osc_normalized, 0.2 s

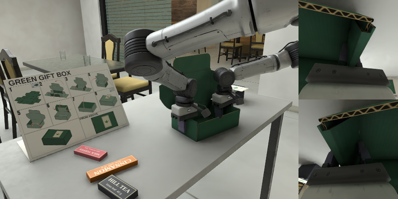R 496 -39 34, 2 -12 -99, -8 99 -12, 51. L 477 195 29, 0 0 -100, -8 100 0, 9. Base. Camera -226 707 458, 84 -43 -33, -46 -89 -3

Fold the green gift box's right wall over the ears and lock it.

[-0.001, -0.003, -0.001, 0.000, 0.000, 0.000, 0.66, 0.000, 0.000, 0.000, 0.000, 0.000, 0.000, 0.86, 0.000, 0.000, 0.000]
